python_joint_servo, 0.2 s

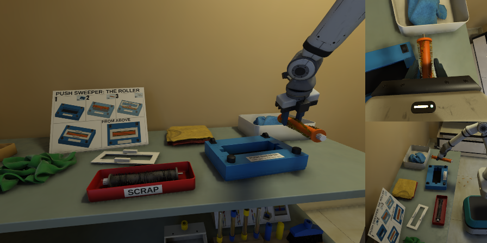R joints 10 17 120 -46 24 -136, 570 -159 147, 37 -36 -86, -31 -92 25, 40. Torso joints 380. Base. Camera 107 379 316, 93 -24 -27, -26 -97 -3
arm.servo_j([0.182, 0.299, 2.086, -0.801, 0.410, -2.373])
arm.gripper.move(0.040)
torso.move(0.380)
base.move(0.000, 0.000, 0.000)

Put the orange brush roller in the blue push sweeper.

arm.servo_j([0.122, 0.304, 2.067, -0.828, 0.502, -2.142])
arm.gripper.move(0.000)
